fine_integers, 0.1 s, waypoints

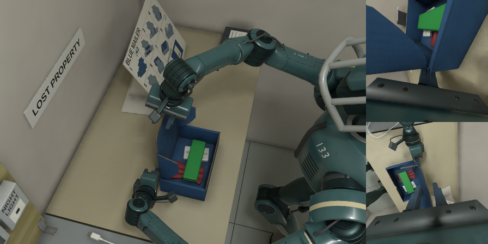R 545 48 315, 26 -2 -97, 97 -1 26, 30. L 566 70 58, 1 -89 -46, 0 46 -89, 0. Base. Camera 332 637 1150, 15 -58 -80, -97 -25 0
54502,4810,31455,20875,20666,2548,2971,56561,6989,5802,17,26750,-16331,0,0,0,0

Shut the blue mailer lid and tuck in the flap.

54502,4810,29455,20937,20730,2497,2971,56317,7132,5802,-7,26812,-16255,0,43,10,-5
